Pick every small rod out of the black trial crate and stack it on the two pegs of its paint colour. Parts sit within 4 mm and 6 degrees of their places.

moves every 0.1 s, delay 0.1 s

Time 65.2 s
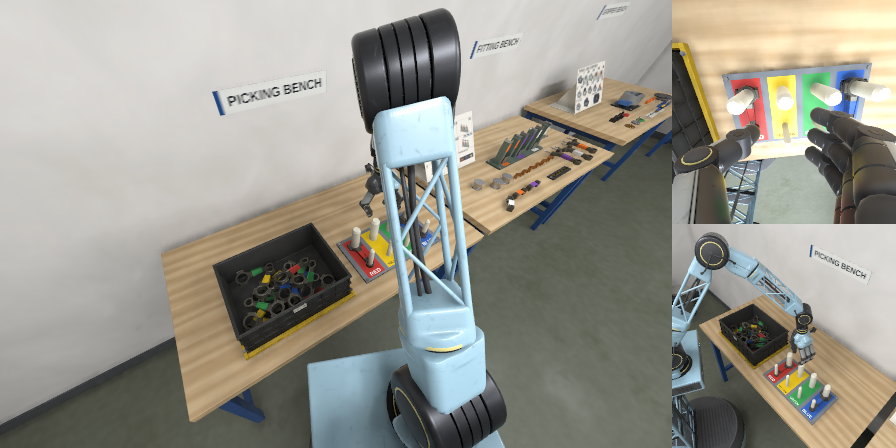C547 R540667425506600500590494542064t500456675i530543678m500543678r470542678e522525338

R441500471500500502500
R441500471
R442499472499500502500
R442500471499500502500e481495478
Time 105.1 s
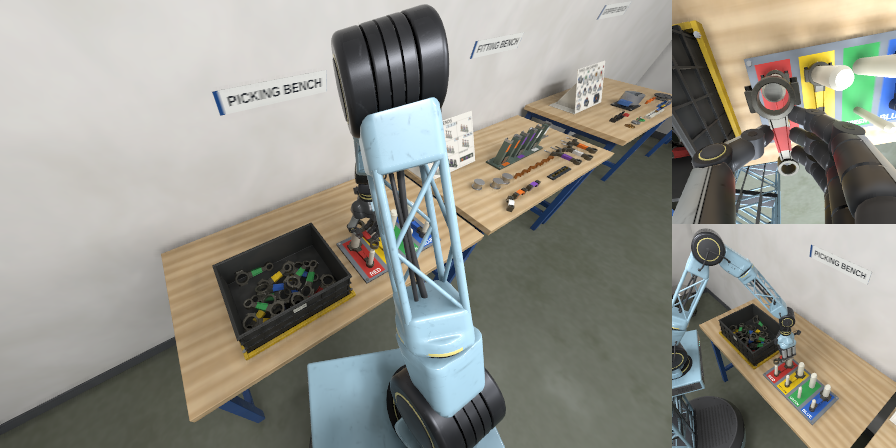C547 R529680408505600498594496533019t500475675i530513678m500516678r470522678e516524333

R498509502502501501500
R498513502
R500514501
R500517500
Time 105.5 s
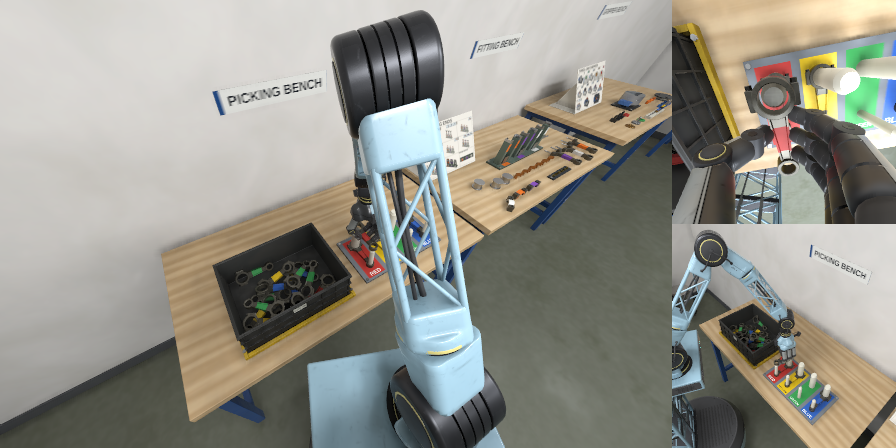C547 R529684408504600499595496532019t500475675i530513678m500516678r470522678e516525335

R500520500
R500526500
R500531500
R500533500
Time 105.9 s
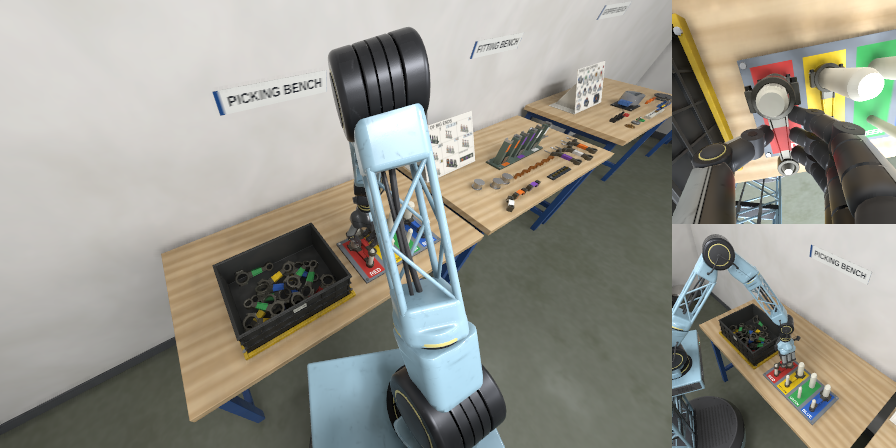C547 R529694408504600499595496532019t500475675i530513678m500516678r470522678e515530341

R500532500
R500526500
R500520500t500519493i500489496m500489496r500490497
R500509500t500506498i500496499m500496499r500496499
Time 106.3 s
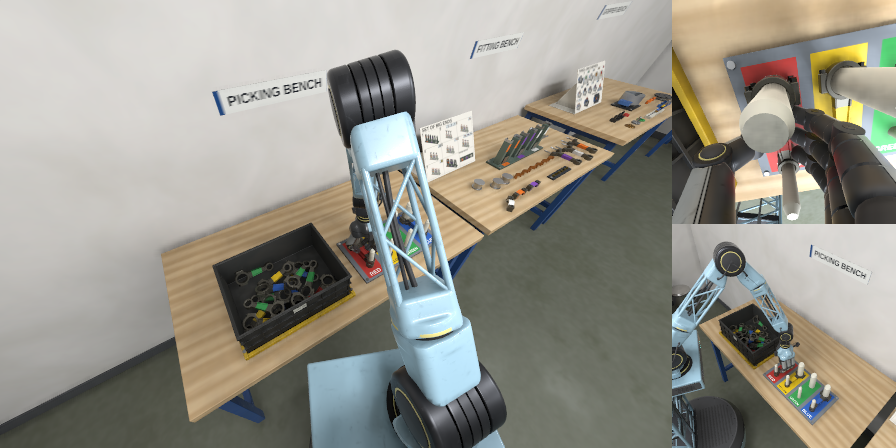C547 R529707408504600499595496532019t500475675i530513678m500516678r470522678e514538350

R500503500t500499500i500501500m500501500r500501500
hold
Rm500501500r500501500
Rt500499500i500501500m500501500r500501500
Rt500497500i500503500m500503500r500503500
